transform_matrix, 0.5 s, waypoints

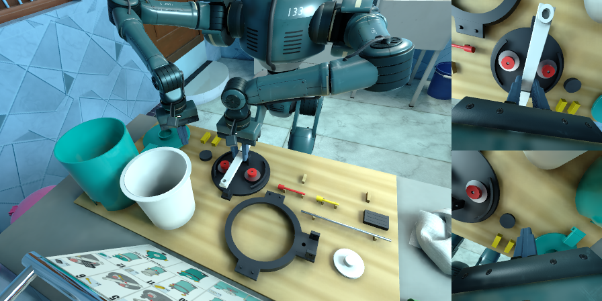R 444 -177 102, 0 0 -100, 69 -72 0, 0. L 426 4 80, 0 0 -100, -2 -100 0, 21. Base. Camera 874 213 583, -62 -36 -70, -42 90 -9
right matrix: 0.720 0.694 0.002 0.444 0.694 -0.720 0.001 -0.177 0.002 0.000 -1.000 0.102; gripper: 0.000
left matrix: 1.000 -0.017 -0.005 0.426 -0.017 -1.000 0.001 0.004 -0.005 -0.001 -1.000 0.080; gripper: 0.021
base: 0.000 0.000 0.000

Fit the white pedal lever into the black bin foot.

left matrix: 1.000 -0.008 0.013 0.425 -0.008 -1.000 0.001 0.004 0.013 -0.001 -1.000 0.060; gripper: 0.000
